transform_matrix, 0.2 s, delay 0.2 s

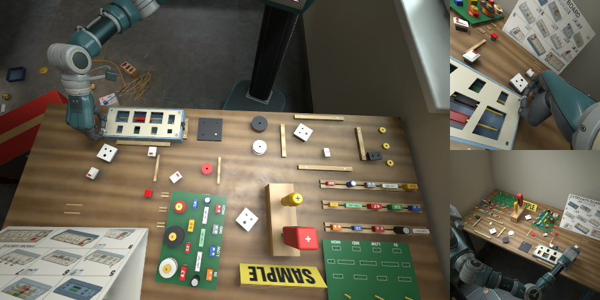R 679 -365 55, 7 2 -100, 95 30 8, 0, tips 18 35 106, 19 55 108, 6 44 70, -10 41 62, -22 40 56. Base. Camera 776 104 667, -30 -12 -95, -39 92 1
matrix: -0.305 0.949 0.074 0.679 0.952 0.304 0.021 -0.365 -0.003 0.077 -0.997 0.055; gripper: 0.000; thumb: 0.018 0.035 0.106; index: 0.019 0.055 0.108; middle: 0.006 0.044 0.070; ring: -0.010 0.041 0.062; little: -0.022 0.040 0.056
base: 0.000 0.000 0.000

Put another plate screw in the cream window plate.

matrix: -0.305 0.951 0.058 0.678 0.952 0.302 0.049 -0.366 0.029 0.070 -0.997 0.053; thumb: 0.018 0.036 0.105; index: 0.019 0.054 0.108; ring: -0.010 0.040 0.062; little: -0.021 0.039 0.056
